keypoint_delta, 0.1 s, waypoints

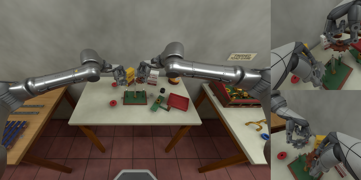R 31 396 468, -33 93 -17, -46 0 89, 9, tips 17 33 122, 18 68 124, 7 49 68, -12 47 60. L -74 429 481, 33 93 -15, -42 0 -91, 10, tips 17 -33 122, 18 -68 123, 7 -49 67, -11 -47 60. Base. Head 0 46. Camera 1341, 0 72 69, 100 0 0

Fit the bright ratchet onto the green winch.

R571527490496499505504499488t502531485i507470481m500500500r500500500 L563469497496501501492501482t503471486i506527484m500501500r500500500 B500500500 E502500
